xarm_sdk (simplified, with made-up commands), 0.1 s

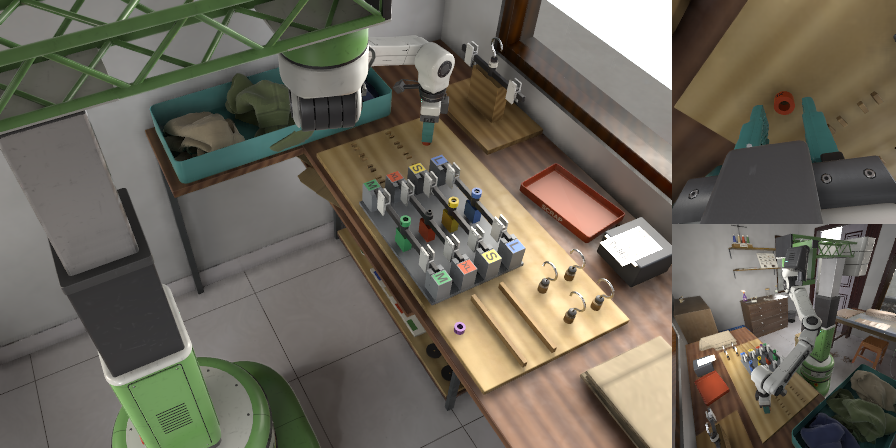R 778 327 54, 0 0 -100, -57 -82 0, 38. Base. Camera -27 -802 1223, 28 60 -75, 90 -44 -2
arm.set_servo_cartesian([778.5, 327.2, 53.9, 179.8, 0.0, -34.5])
arm.set_gripper_position(345)
base.move(0.0, 0.0, 0.0)

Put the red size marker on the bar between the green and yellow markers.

arm.set_servo_cartesian([778.6, 327.4, 32.5, 179.9, 0.0, -34.3])
arm.set_gripper_position(300)
base.move(0.1, -0.1, 0.0)
